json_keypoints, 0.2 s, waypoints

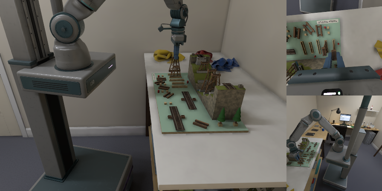R 475 318 117, 0 0 -100, -26 96 0, 14. Base. Camera 548 -745 440, -21 86 -47, 97 23 0
{"arm": {"points": [474.3, 318.1, 237.2, 479.4, 301.6, 117.2, 470.3, 334.8, 117.2]}, "base": [0.0, 0.0, 0.000]}

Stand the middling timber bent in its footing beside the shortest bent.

{"arm": {"points": [475.2, 317.8, 287.1, 480.0, 302.4, 167.1, 471.5, 333.5, 167.1]}}
